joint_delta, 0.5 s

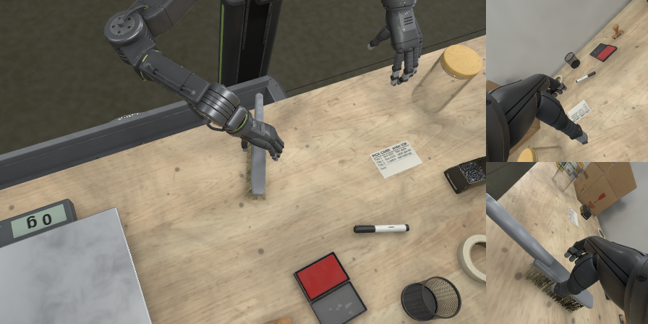R joints 58 66 -52 98 101 -66 -43, 520 -279 975, 10 1 -99, 40 92 5, 55, tips 13 5 104, 18 73 105, 3 73 105, -11 74 102, -23 76 92. L joints 142 10 -120 92 -74 64 -106, 523 -21 1185, 0 0 -100, -100 0 0, 81, tips 13 10 103, 18 -89 104, 3 -89 105, -11 -90 102, -24 -88 86. Torso joints 705. Camera 879 -550 1779, -38 24 -89, 40 91 8

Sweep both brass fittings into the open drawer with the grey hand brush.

R593527521541541415568509t500495500i500505500m500505500r500505500l500503499 L500500500501499499501500
